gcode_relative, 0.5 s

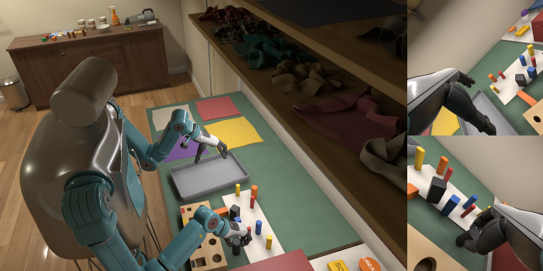R 452 -165 61, 0 0 -100, 100 0 0, 26, tips 15 26 124, 21 66 126, 4 67 125. L 428 117 243, 0 0 -100, -100 0 0, 96, tips 15 12 123, 21 -106 124, 4 -106 125. Base. Camera 265 -756 1033, 13 79 -60, 98 -20 -6

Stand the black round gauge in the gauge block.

T1 G91 G1 X0.1 Y0.0 Z7.0 A0.0 B0.0 C0.0 S11.1
T1 M100 (thumb) -0.8 1.3 -0.4
T1 M100 (index) 0.5 -1.1 -0.5
T1 M100 (middle) -0.1 -1.1 -0.5
